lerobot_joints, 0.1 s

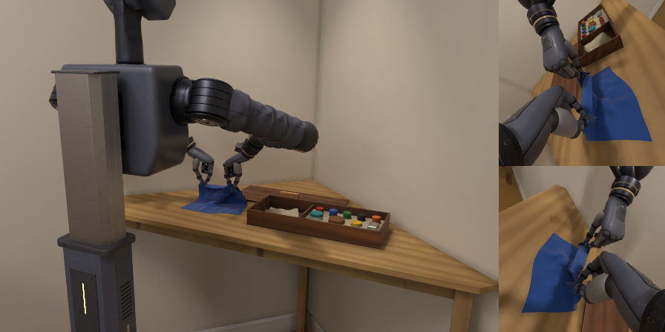R joints 66 33 -83 83 93 -51 -39, 549 -59 88, 0 0 -100, 18 98 0, 0, tips 14 40 123, 16 55 124, 7 45 62, -10 43 56, -22 42 51. L joints 58 34 -72 87 81 -54 -29, 550 69 87, 1 0 -100, -30 95 0, 0, tips 16 -41 122, 17 -55 123, 7 -45 63, -10 -43 56, -22 -41 51. Torso joints 746. Base. Camera -895 -743 550, 89 38 -24, 40 -92 1
{"right_j1.pos": 66.3, "right_j2.pos": 32.8, "right_j3.pos": -82.7, "right_j4.pos": 82.9, "right_j5.pos": 93.3, "right_j6.pos": -51.0, "right_j7.pos": -38.9, "right_grip.pos": 0, "right_thumb_x.pos": 14.3, "right_thumb_y.pos": 40.4, "right_thumb_z.pos": 122.9, "right_index_x.pos": 16.3, "right_index_y.pos": 54.5, "right_index_z.pos": 124.3, "right_middle_x.pos": 6.6, "right_middle_y.pos": 44.7, "right_middle_z.pos": 62.5, "right_ring_x.pos": -9.8, "right_ring_y.pos": 43.2, "right_ring_z.pos": 56.4, "right_little_x.pos": -21.9, "right_little_y.pos": 42.0, "right_little_z.pos": 50.9, "left_j1.pos": 58.2, "left_j2.pos": 34.0, "left_j3.pos": -71.5, "left_j4.pos": 86.8, "left_j5.pos": 80.9, "left_j6.pos": -54.5, "left_j7.pos": -29.2, "left_grip.pos": 0, "left_thumb_x.pos": 15.6, "left_thumb_y.pos": -40.7, "left_thumb_z.pos": 122.3, "left_index_x.pos": 16.6, "left_index_y.pos": -55.3, "left_index_z.pos": 123.4, "left_middle_x.pos": 6.9, "left_middle_y.pos": -45.0, "left_middle_z.pos": 63.1, "left_ring_x.pos": -10.1, "left_ring_y.pos": -43.3, "left_ring_z.pos": 55.9, "left_little_x.pos": -21.8, "left_little_y.pos": -41.5, "left_little_z.pos": 51.2, "t1.pos": 746.3, "forward.pos": 0.0, "left.pos": 0.0, "turn_left.pos": 0.0}

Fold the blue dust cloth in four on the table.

{"right_j1.pos": 65.5, "right_j2.pos": 33.8, "right_j3.pos": -82.9, "right_j4.pos": 84.8, "right_j5.pos": 92.6, "right_j6.pos": -50.6, "right_j7.pos": -38.8, "right_grip.pos": 0, "right_thumb_x.pos": 16.9, "right_thumb_y.pos": 53.4, "right_thumb_z.pos": 117.9, "right_index_x.pos": 18.2, "right_index_y.pos": 41.7, "right_index_z.pos": 119.1, "right_middle_x.pos": 6.6, "right_middle_y.pos": 44.9, "right_middle_z.pos": 63.3, "right_ring_x.pos": -10.1, "right_ring_y.pos": 42.5, "right_ring_z.pos": 56.7, "right_little_x.pos": -21.6, "right_little_y.pos": 41.9, "right_little_z.pos": 51.4, "left_j1.pos": 57.1, "left_j2.pos": 34.9, "left_j3.pos": -71.8, "left_j4.pos": 88.8, "left_j5.pos": 80.2, "left_j6.pos": -54.1, "left_j7.pos": -27.8, "left_grip.pos": 0, "left_thumb_x.pos": 16.6, "left_thumb_y.pos": -52.4, "left_thumb_z.pos": 118.0, "left_index_x.pos": 18.5, "left_index_y.pos": -44.0, "left_index_z.pos": 119.0, "left_middle_x.pos": 6.8, "left_middle_y.pos": -45.0, "left_middle_z.pos": 63.1, "left_ring_x.pos": -10.1, "left_ring_y.pos": -43.0, "left_ring_z.pos": 55.7, "left_little_x.pos": -21.1, "left_little_y.pos": -40.6, "left_little_z.pos": 51.8, "t1.pos": 746.3, "forward.pos": 0.0, "left.pos": 0.0, "turn_left.pos": 0.0}
